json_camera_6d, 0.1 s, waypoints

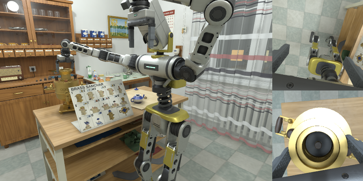R -564 -164 1279, -21 88 43, 64 -21 74, 108. L 18 -184 645, 1 96 27, -61 -21 76, 110. Base. Camera 524, -1 -96 -27
{"right": {"position": [-0.564, -0.164, 1.279], "rotation": [-0.737, -0.436, 0.516, 0.641, -0.210, 0.739], "gripper": 0.108}, "left": {"position": [0.018, -0.184, 0.645], "rotation": [-0.789, 0.172, -0.590, -0.615, -0.206, 0.761], "gripper": 0.110}, "base": [0.000, 0.000, 0.000]}

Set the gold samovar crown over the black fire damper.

{"right": {"position": [-0.564, -0.164, 1.279], "rotation": [-0.732, -0.443, 0.518, 0.647, -0.210, 0.733], "gripper": 0.110}, "left": {"position": [0.019, -0.185, 0.644], "rotation": [-0.789, 0.172, -0.590, -0.615, -0.206, 0.761], "gripper": 0.110}, "base": [0.000, 0.000, 0.000]}
